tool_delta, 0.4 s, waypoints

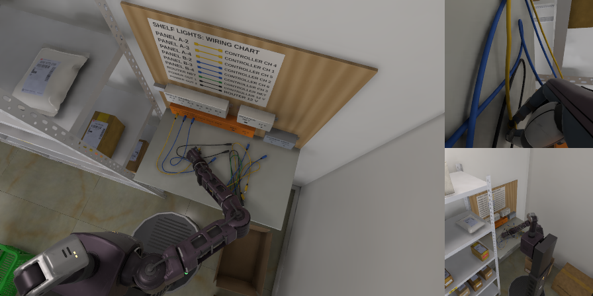R -115 1116 365, 26 71 66, -90 -7 43, 1, tips 11 29 105, 13 48 106, 5 37 57, -8 33 51, -18 33 46. Base. Camera 1977, 1 94 33, 100 -1 0

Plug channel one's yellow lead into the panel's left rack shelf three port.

R499500500500500500499t501506499i501493498m500500500r500501499l500501499 B500501500
